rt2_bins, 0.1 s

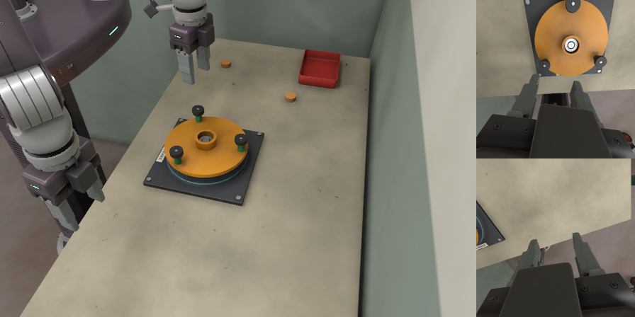R 387 -391 225, 0 0 -100, -7 -100 0, 53. L 401 11 237, 0 0 -100, -15 -99 0, 52. Base. Camera 757 -650 737, -25 64 -73, 93 36 0

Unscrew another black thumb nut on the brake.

0 128 147 127 128 128 120 121 124 134 112 128 128 114 129 128 128 128
